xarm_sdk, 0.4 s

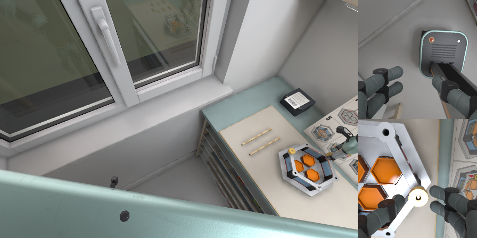R 466 -618 109, 0 -1 -100, 62 -79 0, 33, tips 0 -26 146, 12 24 146, -12 25 147. L 131 239 107, 0 0 -100, 0 -100 0, 38, tips 0 28 146, 12 -27 147, -12 -27 147. Base. Camera 118 8 826, 51 8 -86, 15 -99 0
right.set_servo_cartesian([466.4, -618.1, 108.6, 179.9, 0.4, 38.3])
right.set_gripper_position(222)
right.move_thumb(0.0, -25.7, 145.6)
right.move_index(11.5, 24.0, 146.2)
right.move_middle(-11.5, 24.7, 146.6)
left.set_servo_cartesian([131.2, 239.4, 106.8, -179.8, 0.0, 0.0])
left.set_gripper_position(258)
left.move_thumb(0.0, 28.4, 145.7)
left.move_index(11.5, -27.0, 146.6)
left.move_middle(-11.5, -27.0, 146.6)
base.move(0.0, 0.0, 0.0)

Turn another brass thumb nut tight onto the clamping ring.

right.set_servo_cartesian([465.7, -619.3, 108.8, 179.9, 0.3, 90.0])
right.set_gripper_position(223)
right.move_thumb(0.0, -25.8, 145.6)
right.move_index(11.5, 24.2, 146.1)
right.move_middle(-11.5, 24.6, 146.7)
left.set_servo_cartesian([131.4, 239.5, 106.7, -179.9, 0.0, 0.0])
left.move_thumb(0.0, 28.2, 145.6)
left.move_index(11.5, -26.8, 147.0)
left.move_middle(-11.5, -26.8, 147.0)
base.move(0.0, -0.1, 0.0)
